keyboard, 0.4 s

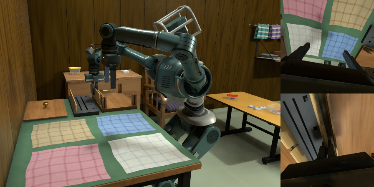R -276 379 1395, 0 100 1, 93 0 37, 5. L -124 212 949, 0 100 0, -34 0 94, 110. Base. Camera 458, 0 26 97, 100 -2 0

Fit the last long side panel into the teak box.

R> a1 r33 s1 x5
